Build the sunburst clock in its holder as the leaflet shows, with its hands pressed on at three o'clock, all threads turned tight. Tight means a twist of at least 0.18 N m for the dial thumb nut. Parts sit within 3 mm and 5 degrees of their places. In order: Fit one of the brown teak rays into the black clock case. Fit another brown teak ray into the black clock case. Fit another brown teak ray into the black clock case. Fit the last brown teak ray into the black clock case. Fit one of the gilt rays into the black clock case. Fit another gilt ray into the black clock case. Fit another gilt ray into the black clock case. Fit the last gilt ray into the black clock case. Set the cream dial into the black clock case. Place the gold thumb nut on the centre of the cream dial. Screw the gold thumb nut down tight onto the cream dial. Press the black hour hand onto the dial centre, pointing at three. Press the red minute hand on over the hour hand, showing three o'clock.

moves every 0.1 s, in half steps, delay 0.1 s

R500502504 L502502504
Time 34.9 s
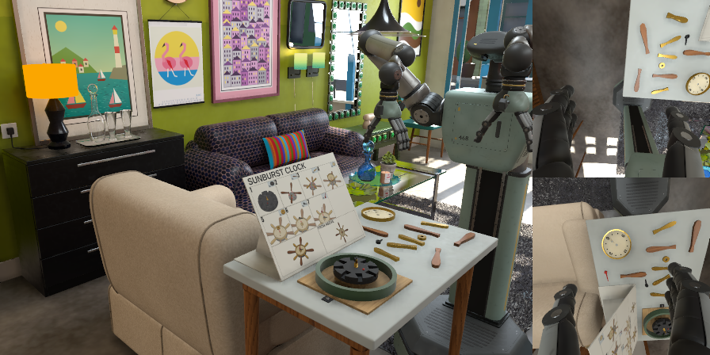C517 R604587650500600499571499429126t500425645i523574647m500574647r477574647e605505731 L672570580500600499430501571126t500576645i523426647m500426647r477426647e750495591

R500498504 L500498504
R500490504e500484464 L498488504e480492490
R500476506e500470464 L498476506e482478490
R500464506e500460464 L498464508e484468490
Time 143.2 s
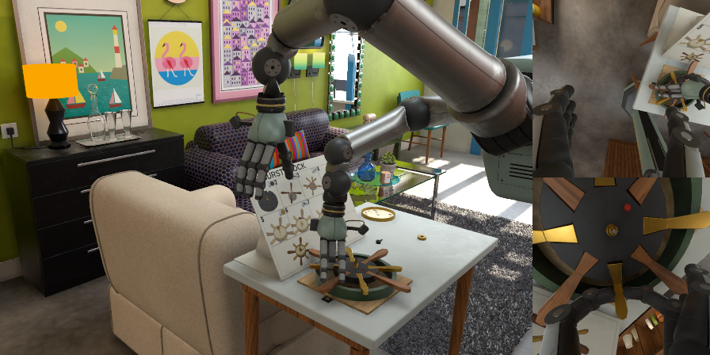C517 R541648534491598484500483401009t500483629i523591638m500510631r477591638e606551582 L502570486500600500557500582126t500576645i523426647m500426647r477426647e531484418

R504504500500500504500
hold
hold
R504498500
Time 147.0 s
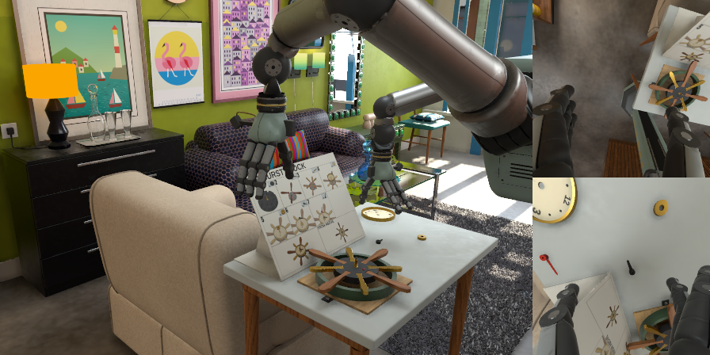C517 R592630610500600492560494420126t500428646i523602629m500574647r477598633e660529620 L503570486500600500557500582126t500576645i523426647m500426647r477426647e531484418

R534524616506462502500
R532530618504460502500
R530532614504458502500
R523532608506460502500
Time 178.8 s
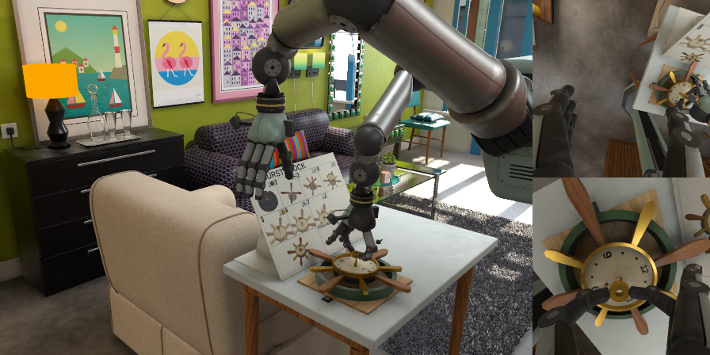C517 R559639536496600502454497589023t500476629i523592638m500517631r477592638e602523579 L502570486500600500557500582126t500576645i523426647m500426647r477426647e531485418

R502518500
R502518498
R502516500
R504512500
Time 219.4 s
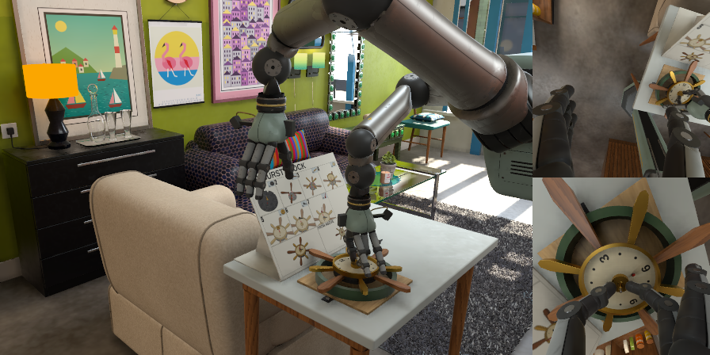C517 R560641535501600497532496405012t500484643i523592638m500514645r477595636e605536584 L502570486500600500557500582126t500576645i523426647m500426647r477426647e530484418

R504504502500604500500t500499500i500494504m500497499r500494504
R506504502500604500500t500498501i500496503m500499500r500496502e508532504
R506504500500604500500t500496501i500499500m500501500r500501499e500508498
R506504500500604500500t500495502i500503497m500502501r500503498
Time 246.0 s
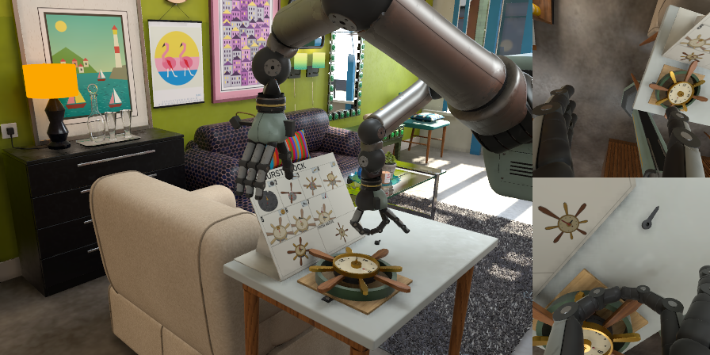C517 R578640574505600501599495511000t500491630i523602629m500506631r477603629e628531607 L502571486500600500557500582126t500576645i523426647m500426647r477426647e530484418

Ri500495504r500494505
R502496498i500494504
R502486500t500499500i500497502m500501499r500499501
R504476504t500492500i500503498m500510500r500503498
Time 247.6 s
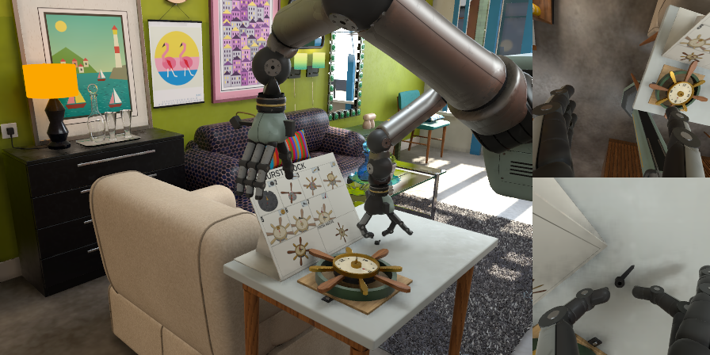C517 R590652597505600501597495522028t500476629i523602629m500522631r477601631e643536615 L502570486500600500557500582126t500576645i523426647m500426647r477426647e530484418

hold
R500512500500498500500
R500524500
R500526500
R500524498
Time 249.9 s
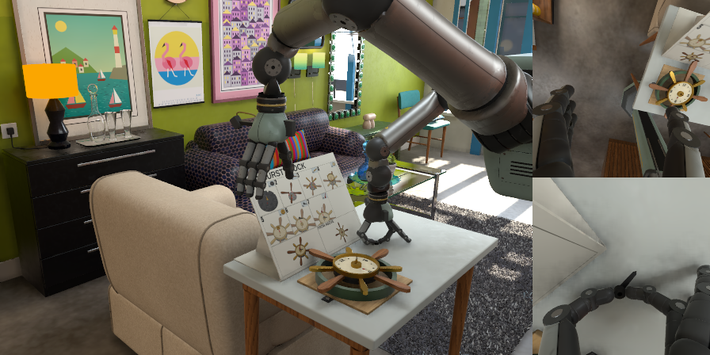C517 R590659597505600501597495523013t500482628i523601630m500513630r477599632e641540613 L503570486500600500557500582126t500576645i523426647m500426647r477426647e530484418

R502498500i500495504
R502488500i500494504r500498501e492488498
R502476498e494480500
R496456488e498476502
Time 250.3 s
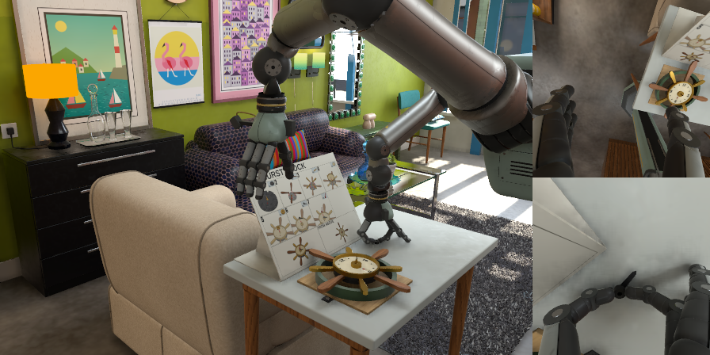C517 R590657597505600501597495523013t500482629i523593636m500513630r477595635e641539613 L503570486500600500557500582126t500576645i523426647m500426647r477426647e530484418

R492440472500504500500
R477434444502506500500
R467440418502510500500
R459450403500512500500
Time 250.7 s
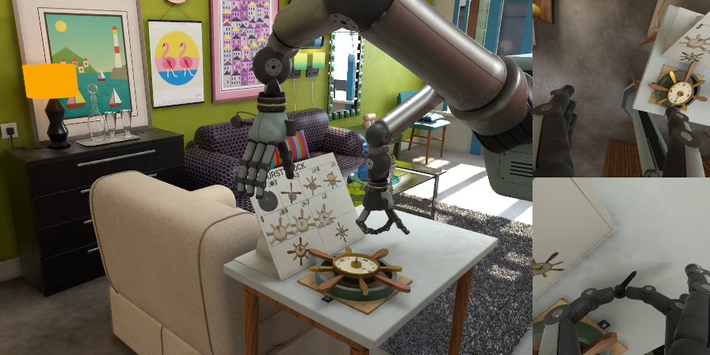C517 R586645588504600502598495520013t500482629i523591637m500513630r477592638e639533613 L503570486500600500557500582126t500576645i523426647m500426647r477426647e530484418

R453458393500512500500
R453470391500512500500
R450478387500512500500e421500439
R451484389500512500500
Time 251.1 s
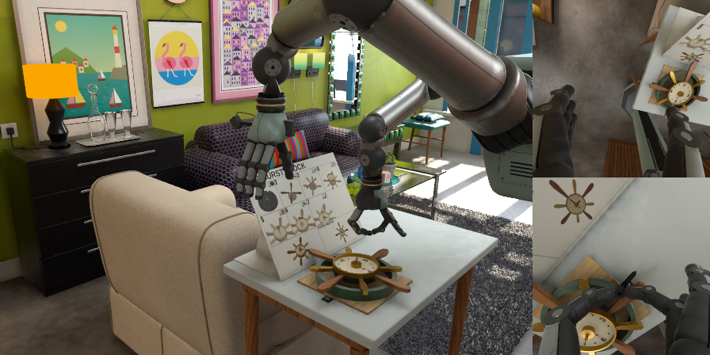C517 R575637565504600501599496510013t500482629i523591637m500513630r477592638e625531605 L502570486500600500557500582126t500576645i523426647m500426647r477426647e530484418

R449488389500514502500
R453494395500514502500e429502421
R461496409500514502500e439490425
R471502434500510502500e459496443
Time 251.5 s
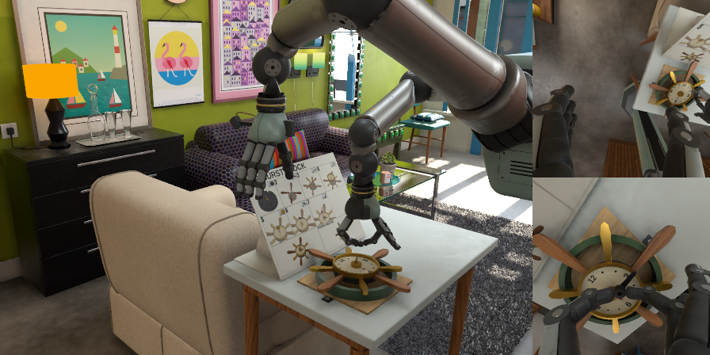C517 R563635541504600501600496500013t500482629i523591637m500513630r477592638e609532589 L502570486500600500557500582126t500576645i523426647m500426647r477426647e530484418

R485508462500506502500
R496506484
R502506498
R502504502
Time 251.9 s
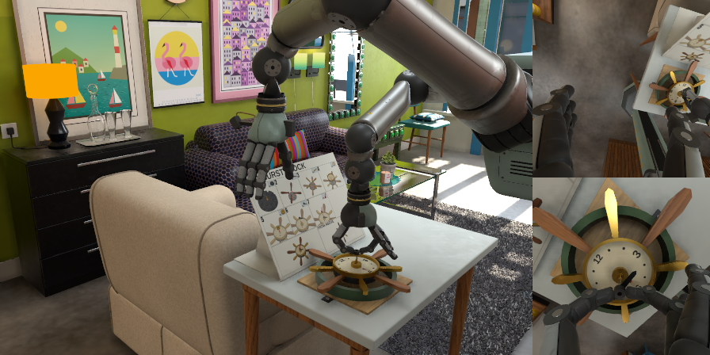C517 R560637534503600501600497496013t500482629i523591637m500513630r477592638e603532581 L502571486500600500557500582126t500576645i523426647m500426647r477426647e530484419

R502504500
hold
hold
R504500500
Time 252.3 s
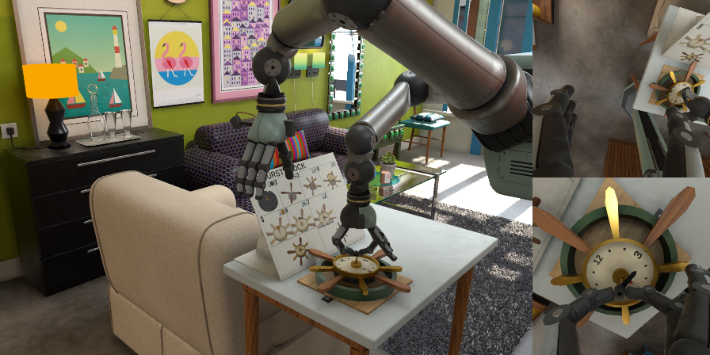C517 R560638534503600501600497496013t500482629i523591637m500513630r477592638e603533581 L502571486500600500557500582126t500576645i523426647m500426647r477426647e530484418

hold
hold
R502498502500502500500
hold
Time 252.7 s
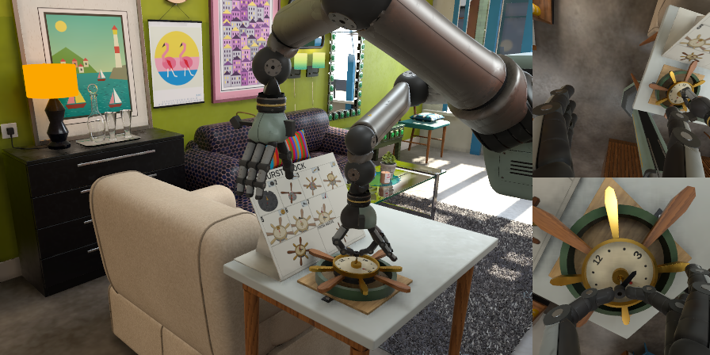C517 R560638534503600501600497496013t500482629i523591637m500513630r477592638e603533581 L502570486500600500557500582126t500576645i523426647m500426647r477426647e530484418

hold
R504500502498502500500
R506502504498504502500
R508504504498504504500
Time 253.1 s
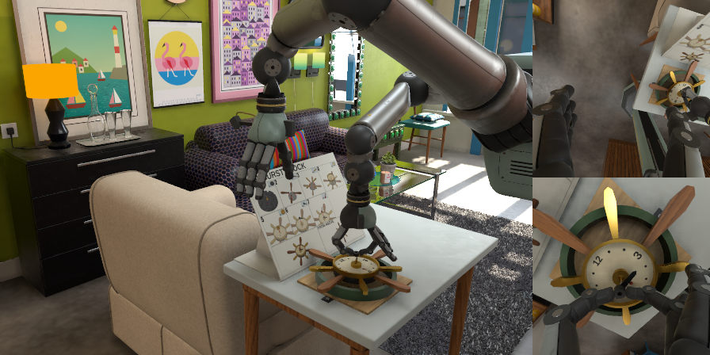C517 R560638534503600500600497494013t500482629i523591637m500513630r477592638e603533581 L502571486500600500557500582126t500576645i523426647m500426647r477426647e530484418

R506504504496504502500
R504502504
hold
hold
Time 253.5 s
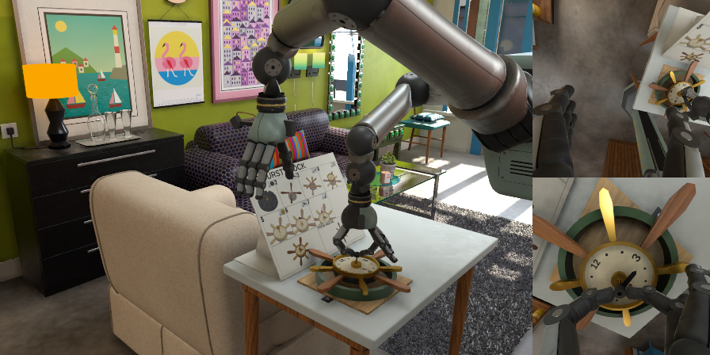C517 R561639535502600498600498492013t500482629i523591637m500513630r477592638e604534583 L503570486500600500557500582126t500576645i523426647m500426647r477426647e530484418

hold
hold
hold
R504498500498500504500
R504500498498502506500
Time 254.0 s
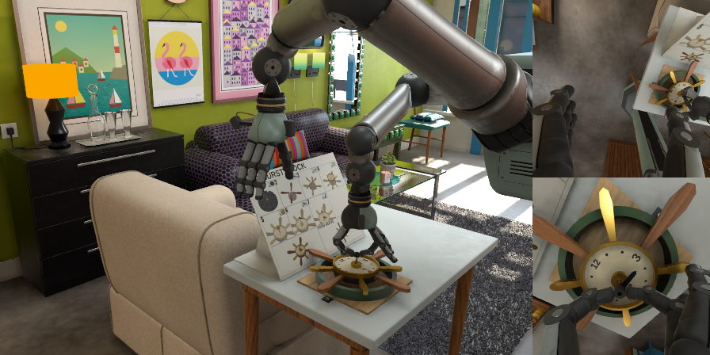C517 R560639535502600498600498492013t500482629i523591637m500513630r477592638e604534583 L502570486500600500557500582126t500576645i523426647m500426647r477426647e530484418

R504502498498502504500
R502504500
R502506500
R502506500
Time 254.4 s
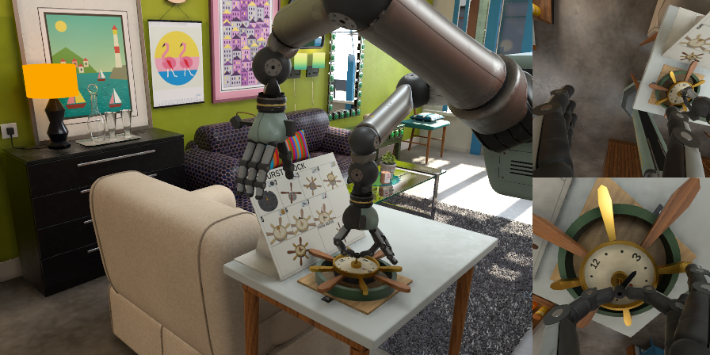C517 R561639535499600497600500491013t500482629i523591637m500513630r477592638e606535585 L503570486500600500557500582126t500576645i523426647m500426647r477426647e530484418

R502506500
R504508500
R504508500
R502508500
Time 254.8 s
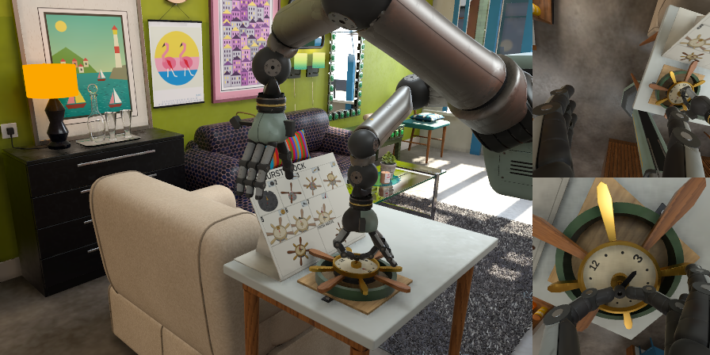C517 R561641535499600497600500491013t500482629i523591637m500513630r477592638e606536585 L502570486500600500557500582126t500576645i523426647m500426647r477426647e530484418

R502508500
R504506500
hold
hold
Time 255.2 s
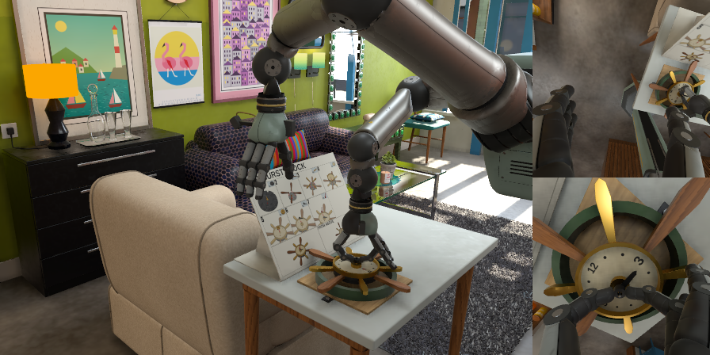C517 R560643535499600497600500491013t500482629i523591637m500512630r477592638e605537584 L502570486500600500557500582126t500576645i523426647m500426647r477426647e530484418

hold
Rt500505497m500493497
Rt500509495i500498502m500487493r500503497
Rt500513492i500495503m500482489r500501499
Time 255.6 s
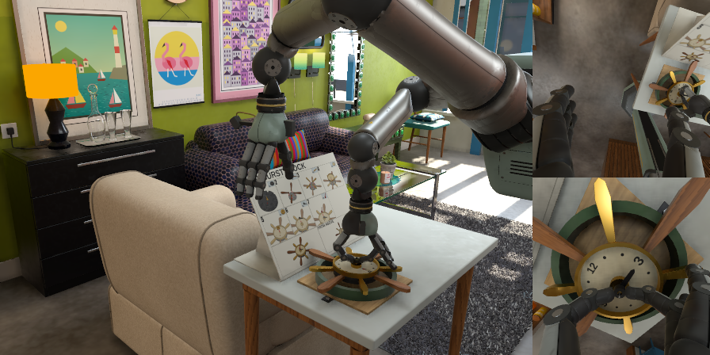C517 R561643535499600497600500491012t500482629i523591637m500512630r477592638e606537584 L502570486500600500557500582126t500576645i523426647m500426647r477426647e530484418

Rt500512493i500493504r500499500
Rt500513493i500493504m500482489
Ri500493504r500501499
Ri500494503r500502499
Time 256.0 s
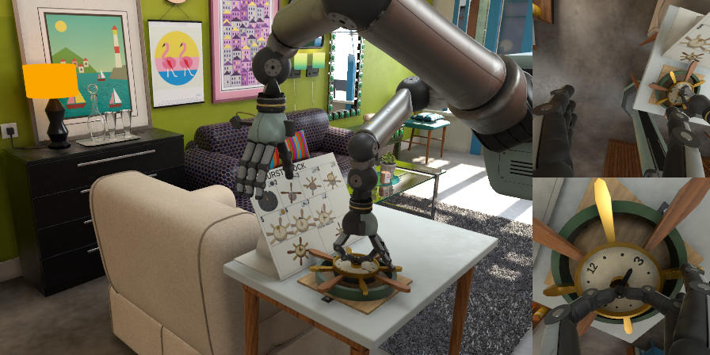C517 R561643535499600497600500491010t500484628i523585641m500511630r477587641e606537584 L502570486500600500557500582126t500576645i523426647m500426647r477426647e530484418

R502500498500508502500t500512493i500494503
R502500498500518502500
R504500500500522500500
R504500500500522500500
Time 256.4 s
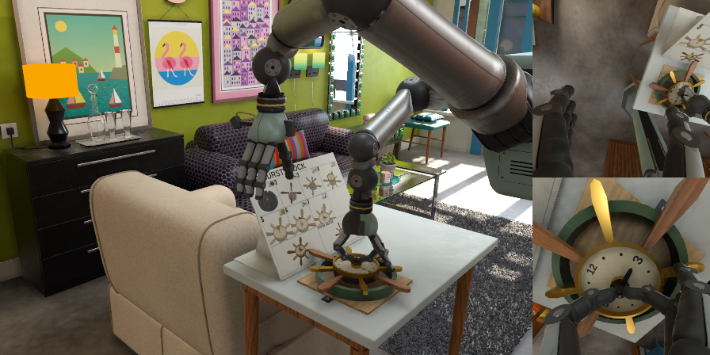C517 R560643535499600497599501485010t500484628i523579645m500511630r477588641e606538585 L502570486500600500557500582126t500576645i523426647m500426647r477426647e530484418

R502500500500514500500
hold
hold
hold
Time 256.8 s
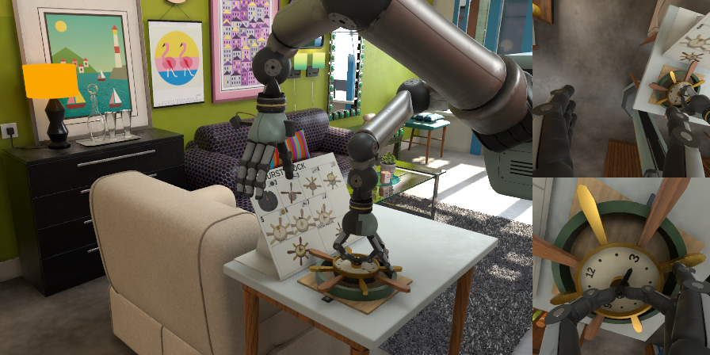C517 R560643535499600497597500475010t500484628i523578645m500511630r477589640e606539585 L502570486500600500557500582126t500576645i523426647m500426647r477426647e530484418

hold
R504502500
R504506500
R504508500
R504510500
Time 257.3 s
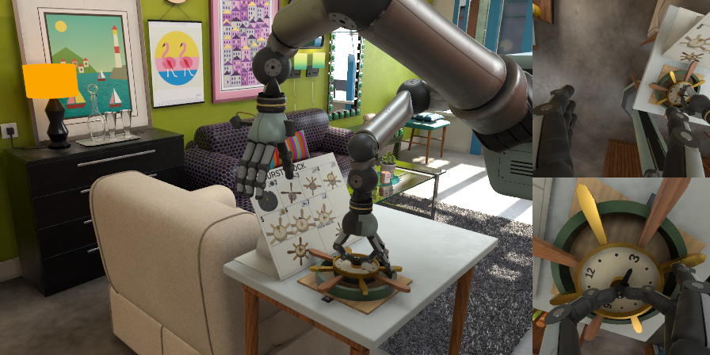C517 R560644535499600497597500475010t500484628i523578645m500511630r477589640e606539585 L503570486500600500557500582126t500576645i523426647m500426647r477426647e530484418

R504514500
R504516500
R504516500
R504516500
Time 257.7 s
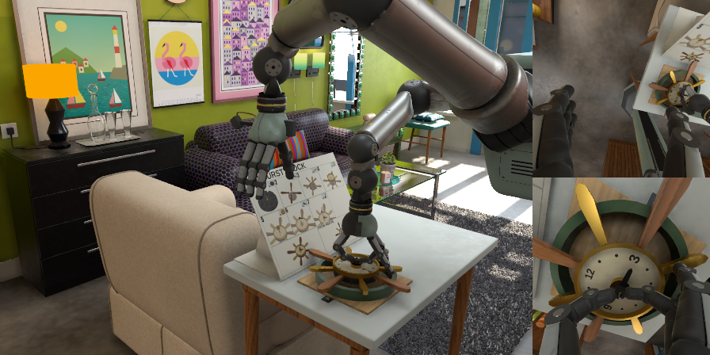C517 R560644535499600497597500475010t500484627i523579644m500511629r477589640e606540585 L503570486500600500557500582126t500576645i523426647m500426647r477426647e530484419

R504516500
hold
hold
R504518500
R504520500
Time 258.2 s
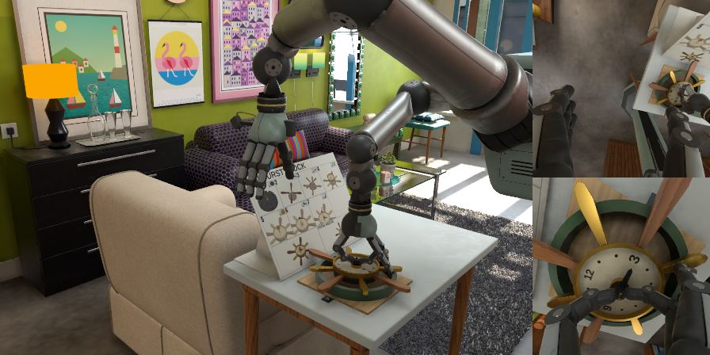C517 R560645535500600497597499475009t500485627i523579644m500512629r477589640e606540584 L503570486500600500557500582126t500576645i523426647m500426647r477426647e530484419

hold
Rt500510496m500481490
hold
hold
R506510500t500507498i500497502m500486494
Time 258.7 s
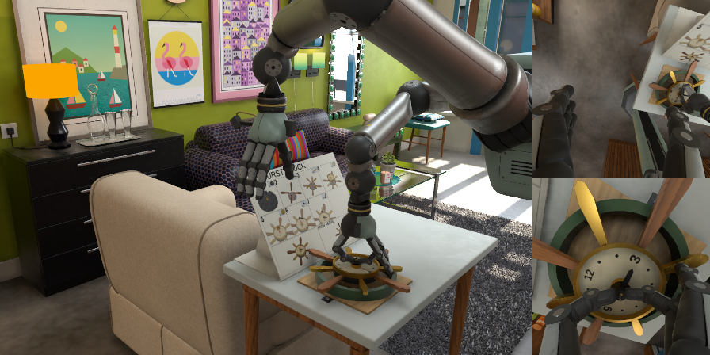C517 R560645535501600497597498475008t500485626i523580644m500511628r477589640e605540584 L503570486500600500557500582126t500576645i523426647m500426647r477426647e530484419

R506502500t500505499m500489496
R504498500t500503500m500492498
R504498500t500500501i500496502m500497500r500498501
R504498500t500499501i500505497m500499500r500504497
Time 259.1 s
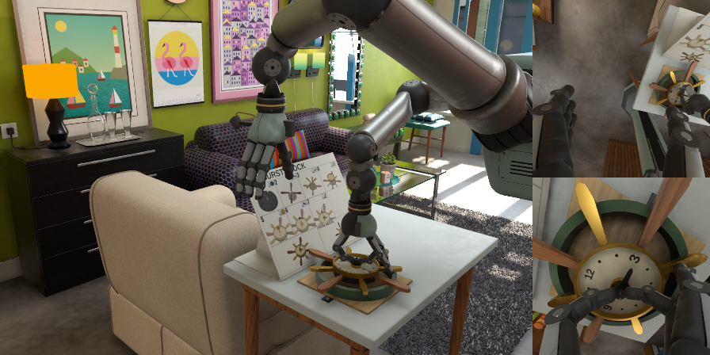C517 R560644535500600497597499475010t500484628i523579645m500511630r477589640e606540584 L502571486500600500557500582126t500576645i523426647m500426647r477426647e530484419

R504498500i500511494r500507495
Rt500501500i500515491r500508494
Ri500513492r500506495
R502494500i500509494r500505496
